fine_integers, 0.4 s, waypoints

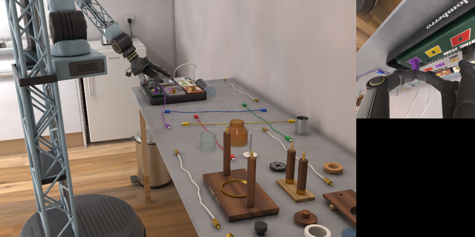R 500 166 81, 47 -38 -80, 76 63 15, 0, tips 0 -11 158, 30 109 169, 0 7 161, -30 109 169. Base. Camera -250 -1659 599, 41 85 -33, 90 -44 -3
49956,16632,8076,11214,22379,-1777,0,0,-1108,15796,3034,10940,16851,0,739,16090,-3034,10936,16863,0,0,0

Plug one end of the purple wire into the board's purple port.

49977,16733,8168,11202,22358,-1775,0,0,-732,15654,3034,10894,16870,0,3,15721,-3034,10869,16861,8,0,-5
